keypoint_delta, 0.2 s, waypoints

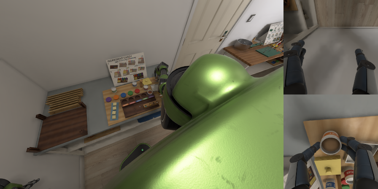R 180 816 799, 0 100 0, 38 0 -93, 47, tips 0 -33 146, 12 31 147, -12 30 147. L -639 786 -180, -14 99 2, 25 6 -97, 126, tips 0 75 145, 12 -74 147, -12 -74 147. Base. Head -45 55. Camera 871, 0 82 57, 100 0 0

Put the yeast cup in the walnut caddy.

R500500500506500485494500515t500512497i500493497m500494498 L500500500
